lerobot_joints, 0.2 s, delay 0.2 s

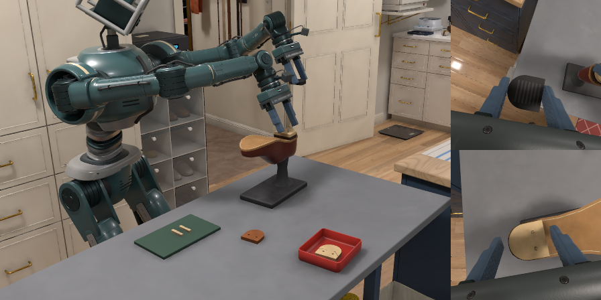R joints 98 -14 -92 52 -108 85 76, 579 117 201, 46 -7 -88, -17 -99 -1, 69. L joints 92 63 -65 98 -98 91 24, 530 339 294, 47 -7 -88, -16 -99 0, 48. Torso joints 413. Base. Camera 1161 -1303 687, -46 82 -34, 88 48 -3
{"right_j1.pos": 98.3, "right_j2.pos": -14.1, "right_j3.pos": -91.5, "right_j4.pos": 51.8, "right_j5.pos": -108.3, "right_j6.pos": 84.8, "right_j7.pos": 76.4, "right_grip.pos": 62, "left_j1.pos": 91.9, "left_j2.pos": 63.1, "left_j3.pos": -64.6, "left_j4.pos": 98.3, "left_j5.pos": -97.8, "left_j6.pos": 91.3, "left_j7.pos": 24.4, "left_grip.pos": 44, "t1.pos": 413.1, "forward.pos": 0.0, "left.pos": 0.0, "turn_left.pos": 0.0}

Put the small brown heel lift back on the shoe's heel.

{"right_j1.pos": 102.7, "right_j2.pos": -5.2, "right_j3.pos": -88.9, "right_j4.pos": 60.2, "right_j5.pos": -106.1, "right_j6.pos": 88.0, "right_j7.pos": 74.4, "right_grip.pos": 62, "left_j1.pos": 91.9, "left_j2.pos": 63.0, "left_j3.pos": -64.6, "left_j4.pos": 98.3, "left_j5.pos": -97.8, "left_j6.pos": 91.3, "left_j7.pos": 24.4, "left_grip.pos": 35, "t1.pos": 413.1, "forward.pos": 0.2, "left.pos": -0.1, "turn_left.pos": 0.0}
